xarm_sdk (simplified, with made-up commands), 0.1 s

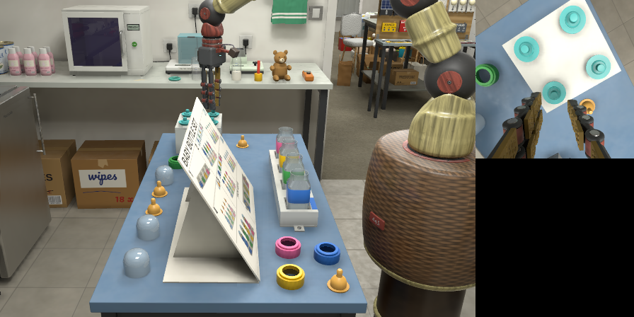R 494 -524 172, 0 1 -100, -75 -66 0, 36. Base. Camera 924 867 578, -32 -86 -39, -94 35 1
arm.set_servo_cartesian([494.1, -523.5, 171.5, -179.8, 0.2, -48.7])
arm.set_gripper_position(233)
base.move(0.0, 0.0, 0.0)

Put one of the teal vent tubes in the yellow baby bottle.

arm.set_servo_cartesian([495.2, -526.3, 168.2, -179.9, -0.2, -48.7])
base.move(0.1, 0.0, 0.0)
